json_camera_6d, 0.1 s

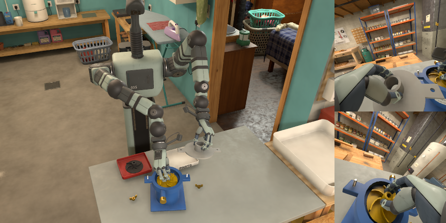R 2 271 1213, 31 87 38, -26 46 -85, 16, tips 13 25 104, 20 51 105, 5 55 105, -8 36 47. L 143 149 1275, -38 92 7, -65 -32 69, 36, tips 13 -15 104, 20 -63 105, 5 -64 105, -8 -36 46. Base. Camera 1043, -1 -82 -57
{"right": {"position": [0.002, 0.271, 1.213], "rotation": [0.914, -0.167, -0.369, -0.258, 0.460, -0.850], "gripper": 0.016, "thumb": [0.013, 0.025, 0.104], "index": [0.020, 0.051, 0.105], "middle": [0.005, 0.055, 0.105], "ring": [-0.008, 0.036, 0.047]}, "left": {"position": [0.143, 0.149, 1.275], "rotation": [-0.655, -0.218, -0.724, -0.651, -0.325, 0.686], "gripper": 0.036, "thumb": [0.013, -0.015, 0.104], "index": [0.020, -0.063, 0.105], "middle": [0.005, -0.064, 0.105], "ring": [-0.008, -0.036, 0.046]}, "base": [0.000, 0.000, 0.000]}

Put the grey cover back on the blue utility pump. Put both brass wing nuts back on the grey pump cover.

{"right": {"position": [0.002, 0.265, 1.208], "rotation": [0.915, -0.167, -0.368, -0.258, 0.459, -0.850], "gripper": 0.035, "thumb": [0.012, 0.014, 0.105], "index": [0.020, 0.064, 0.105], "middle": [0.005, 0.064, 0.105], "ring": [-0.008, 0.034, 0.052]}, "left": {"position": [0.143, 0.148, 1.275], "rotation": [-0.656, -0.218, -0.723, -0.650, -0.323, 0.687], "gripper": 0.020, "thumb": [0.016, -0.046, 0.095], "index": [0.018, -0.048, 0.102], "middle": [0.005, -0.048, 0.100], "ring": [-0.008, -0.036, 0.046]}, "base": [0.000, 0.000, 0.000]}
